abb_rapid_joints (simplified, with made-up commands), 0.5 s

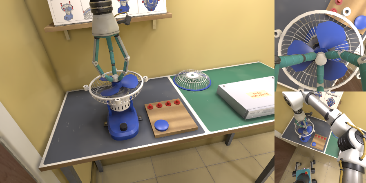R joints 80 32 -81 71 -100 91 67, 622 -140 194, -1 0 -100, -88 48 0, 18, tips 0 -15 199, 15 8 199, -13 7 199. Torso joints 420. Base. Camera 182 62 454, 69 -45 -57, -59 -80 -8
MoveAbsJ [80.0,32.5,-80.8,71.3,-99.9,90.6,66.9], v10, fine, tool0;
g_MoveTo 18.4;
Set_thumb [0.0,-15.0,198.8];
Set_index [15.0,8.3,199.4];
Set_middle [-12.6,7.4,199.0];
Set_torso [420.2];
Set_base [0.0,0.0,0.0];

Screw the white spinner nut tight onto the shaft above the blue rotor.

MoveAbsJ [77.9,32.7,-77.2,72.0,-102.1,92.4,139.7], v30, fine, tool0;
g_MoveTo 3.8;
Set_thumb [0.0,3.6,192.0];
Set_index [-10.7,-6.9,188.4];
Set_middle [12.2,-2.6,189.0];
